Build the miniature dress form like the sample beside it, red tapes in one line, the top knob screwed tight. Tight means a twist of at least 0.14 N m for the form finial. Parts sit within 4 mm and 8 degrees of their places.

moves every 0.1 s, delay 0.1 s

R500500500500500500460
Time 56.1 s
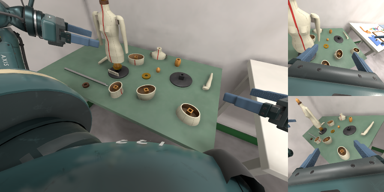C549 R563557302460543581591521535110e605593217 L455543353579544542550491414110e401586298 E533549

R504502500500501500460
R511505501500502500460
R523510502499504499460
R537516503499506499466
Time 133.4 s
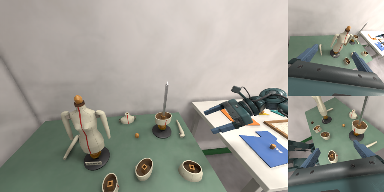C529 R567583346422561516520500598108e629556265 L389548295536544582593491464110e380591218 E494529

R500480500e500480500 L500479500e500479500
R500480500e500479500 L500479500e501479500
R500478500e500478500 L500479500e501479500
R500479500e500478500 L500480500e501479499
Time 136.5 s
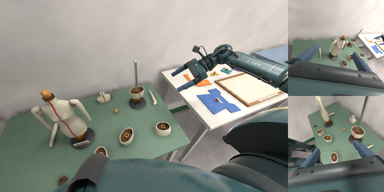C545 R535587361420560495494500600108e615551298 L376545267513544589599491489110e388587190 E479545

R506550489
R507550486500500501500
R507549483
R506549481
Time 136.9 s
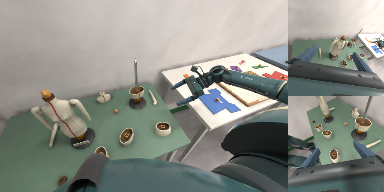C545 R538607357419559495493500600108e616555296 L376545267513544589599491489110e388587190 E479545

R506550480
R505549481500500499500
R503549481
R500548482500500499500
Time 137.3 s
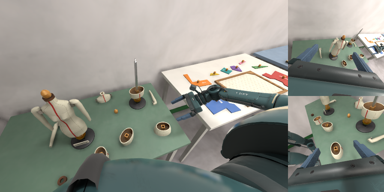C545 R540628349419559495493500600108e616559294 L376545267513544589599491489110e388587190 E479545

R497548484500501498500
R491543489
R487536494
R487526498
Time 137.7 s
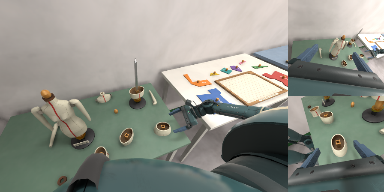C545 R538647343420560495494500600108e613569293 L376545267513544589599491489110e388587190 E479545

R491516500
R495508500
hold
hold
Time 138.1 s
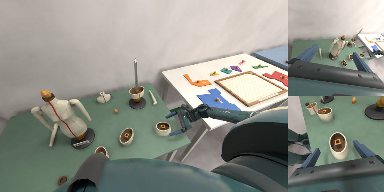C545 R534653343420560495494500600108e609576293 L376545267513544589599491489110e388587190 E479545

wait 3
R501500501
R501500502
hold
hold
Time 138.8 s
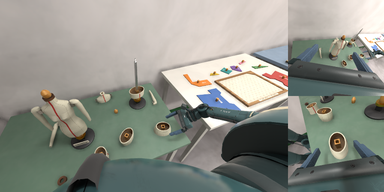C545 R534653343420560496495500600108e609576293 L376545267513544589599491489110e388587190 E479545

hold
R496505500
R492510500
R488516500
R487519501501500500500
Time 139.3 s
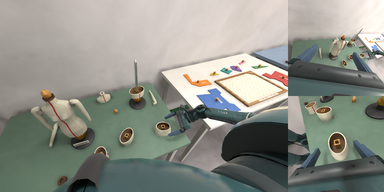C545 R532656343420560495494500600108e608578294 L376545267513544589599491489110e388587190 E479545

R485521501
R486521501
R488518501
R491513500
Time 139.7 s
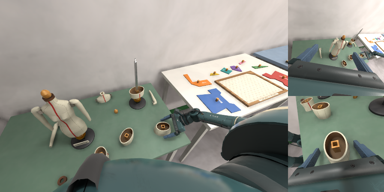C545 R526665344420560496494500600108e601585295 L376545267513544589599491490110e388587190 E479545

R495507500
hold
hold
R500500500500500500460
hold
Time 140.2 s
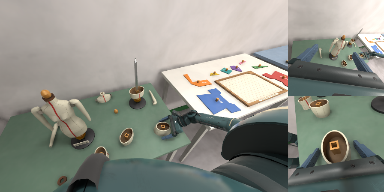C545 R525667344420560496495499600108e598588295 L376545267513544589599491489110e388587190 E479545

hold
hold
hold
hold
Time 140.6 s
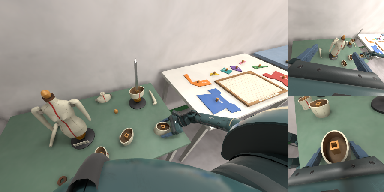C545 R525667344420560496495499600081e598588295 L376545267513544589599491489110e388587190 E479545

hold
hold
R500493501 L500506504499499500500
R500484500500500501500 L501513510499497501500
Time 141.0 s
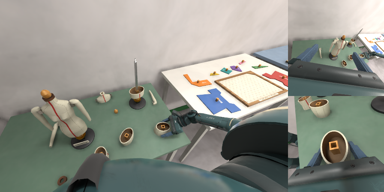C545 R525667344420560496495500600079e598588295 L376545267513544589599491490110e388587190 E479545

R500472499499499502500e513483504 L502524520498494501500
R500463497496498504500 L503535527497492501500
R499452494492496508500 L504543531496490501500
R499445490489494512500 L504546531496490502500
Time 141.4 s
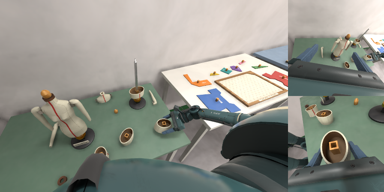C545 R525657343419558494493501600079e603581296 L376554274506547588600493497110e392591189 E479545

R499441489487493515500 L505547530497490502500
R498440489486492516500 L507548529497490502500
R498438489486492516500 L509548529496490501500
R499438489486492515500 L512547528496490501500
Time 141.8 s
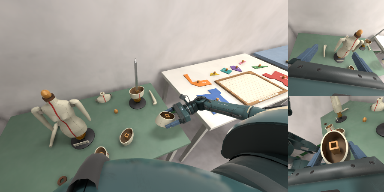C545 R524630338410536474480518596079e608575296 L379576288491553585599496513110e399597188 E479545

R500438488486491516500 L515544526497491502500
R501438488485489517500 L518540523497491502500
R503438489484487518500e498495506 L515529517497493501500
R504437489484486518500 L510518510498496500500
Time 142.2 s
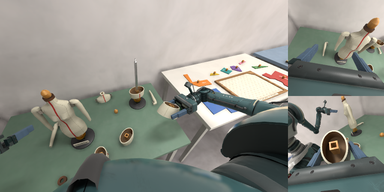C545 R525604333410509457461531587079e610571297 L386594299479556580597499526110e406603192 E479545

R505437489484485519500 L504509504499498500500
R505437489483483520500
R508437491483481521500
R510438492483479522500
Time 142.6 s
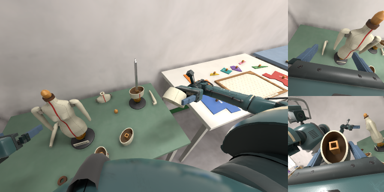C545 R527581329422478441438535570079e607571300 L387598300477557579596500528110e409606194 E479545

R512442493484476523500
R513447494485474524500
R514452497486473524500e475513515
R514457499488473523500e469523510
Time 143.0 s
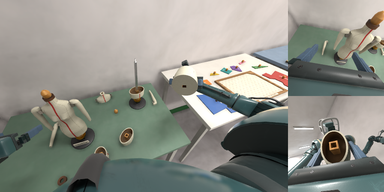C545 R533554325464440429407520531079e600577305 L387597300477557579596500528110e409606194 E479545

R514465500491474521500e457542499
R514474502493475520500e451546494
R515479504494475520500e447538495
R516481506496473522500e446528498
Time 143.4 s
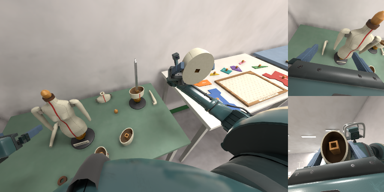C545 R539541326511428432401492493079e583590306 L387598300477557579596500528110e409606194 E479545

R516486508498471523500e444521499
R515490510500470524500e444515500
R514495513502471525500e441511497
R513500515504472525500e438508493
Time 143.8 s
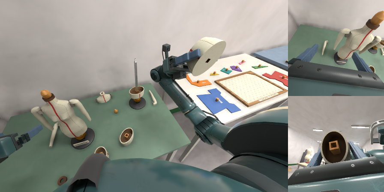C545 R546536329560439448420460454079e560600305 L387597300477557579596500528110e409606194 E479545

R512505517506472526500e435504489
R510509519508473526500e435499486
R507513521509474527500e436493484
R505517524511476528500e447489487
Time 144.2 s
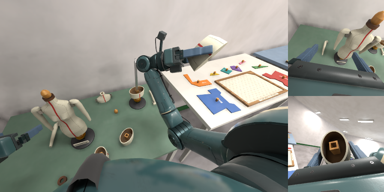C545 R551539337593472474463444426079e534601301 L387597300477557579596500528110e409606194 E479545

R503521526512477528500e462487493
R501523527513479529500
R499526529514480530500
R496528532514482530500
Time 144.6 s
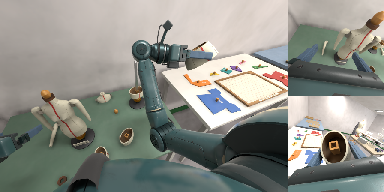C545 R551548348599515505512454412079e516596297 L387597300477557579596500528110e409606194 E479545

R493529534515483531500e491492503
R491530536515485531500e493493503
R491526531513487528500e493494500
R492520524510490521500
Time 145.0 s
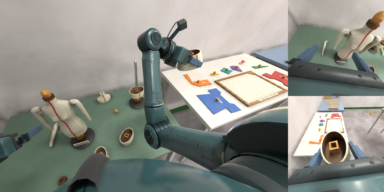C545 R548560362579551533546486412079e511592298 L387597300477557579596500528110e409606194 E479545

R494512514506494513500 L500500500
hold
hold
hold
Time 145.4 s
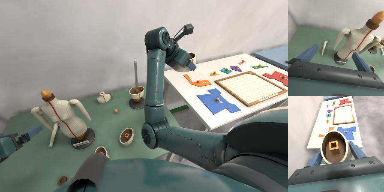C545 R546565367567560543553501415079e509591297 L387598300477557579596500528110e409606194 E479545

Re505502503
R501500501e513505507
R501501501500500500500e519507509
Re516505507
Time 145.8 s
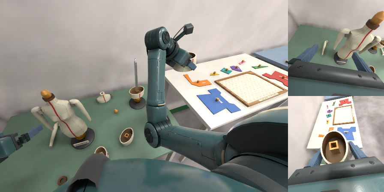C545 R546564367568560543553500415079e512592299 L387597300477557579596500528110e409606194 E479545

hold
hold
hold
B501501500
B502505500
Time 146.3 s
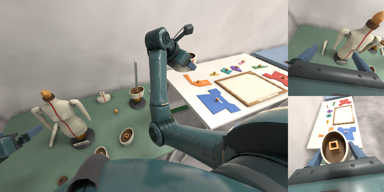C545 R547565367567560543553500415079e516593300 L387598300477557579596500528110e409606194 E479545

B503510500
B505514500
B506519500
B507523500
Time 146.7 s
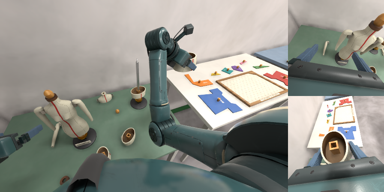C545 R546565367567560543553501415079e515593301 L387597300477557579596500528110e409606194 E479545

B508526500
R499499499 B510529500
B511533500
B511535500
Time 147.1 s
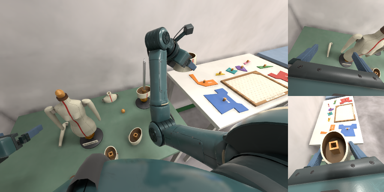C545 R546565367567560543553501415079e515593301 L387597300477557579596500528110e409606194 E479545

B511537500
B512538500
B513540500
B513540500
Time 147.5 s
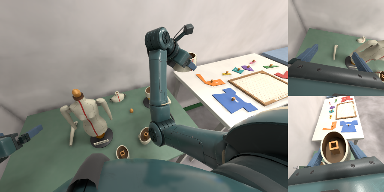C545 R546565367567560543553501415079e515593301 L387597300477557579596500528110e409606194 E479545

B513539500
B512538500
B512537500
B511535500
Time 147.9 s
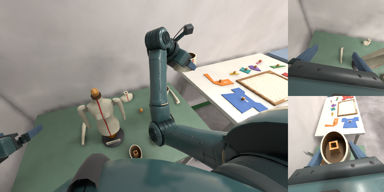C545 R546565367567560543553500415079e515593300 L387597300477557579596500528110e409606194 E479545

B510533500
B509530500
B509527500
B508523501
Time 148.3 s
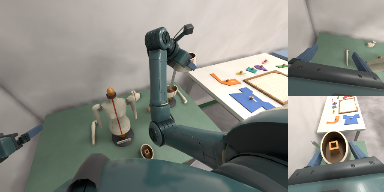C545 R546565367568560543553500415079e514593300 L387598300477557579596500528110e407606194 E479545

B506519501
B504514500
B503510499
hold
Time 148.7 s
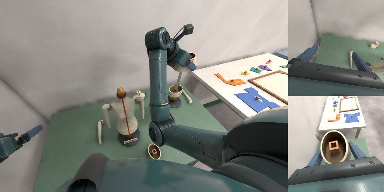C545 R547564367568560543553500415079e516593300 L388598300477557579596500528110e409606194 E479545

hold
hold
hold
hold
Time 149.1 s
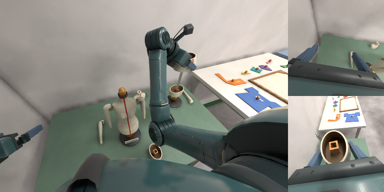C545 R546565367567560543553500415079e515593300 L387597300477557579596500528110e409606194 E479545

hold
R502498506
R504495515
R506491529
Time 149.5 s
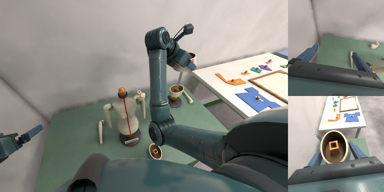C545 R547564368567560543553500415079e516593301 L387597300477557579596500528110e409606194 E479545

R508487540
R511487549
R512490553e513472530
R513499554
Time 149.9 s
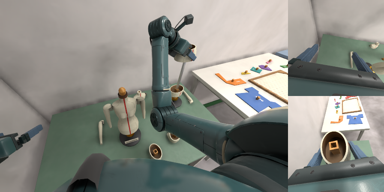C545 R550560383568560542553500415079e517584311 L387597300477557579596500528110e409606194 E479545

R514508551500499499500
R513517542
R512522531
R510520519
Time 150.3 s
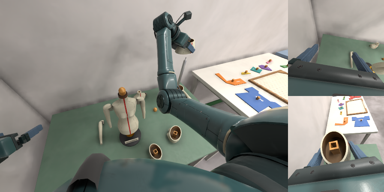C545 R555561402568560542553499415079e523575320 L387597300477557579596500528110e409606194 E479545

R508515510
R504508504
hold
hold
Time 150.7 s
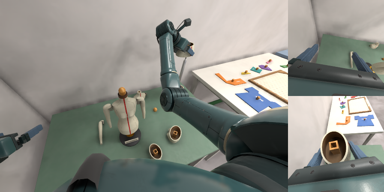C545 R558569409568560543553500415079e526575321 L387597300477557579596500528110e409606194 E479545

hold
hold
hold
R500500499
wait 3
R501500499
R501501499500500501500
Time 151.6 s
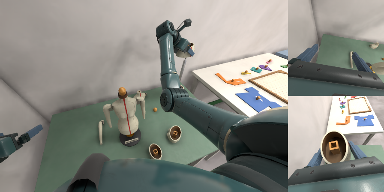C545 R558569409568560543553500415079e526575321 L387597300477557579596500528110e409606194 E479545

R502502498
R502502498
R503503497500500501500
R503504497
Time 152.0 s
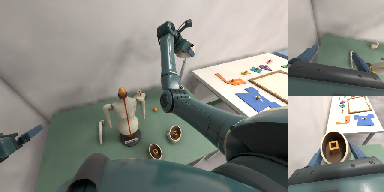C545 R559569408567561543554500416079e526576321 L387597300477557579596500528110e409606194 E479545

R503504497500500501500
R503504497
R502504497500500501500
R502504498
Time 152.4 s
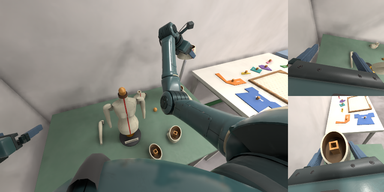C545 R560571407566561543554501416079e526578320 L387597300477557579596500528110e409606194 E479545

R501505499
R501506500
R500506500
R500505500e504504499
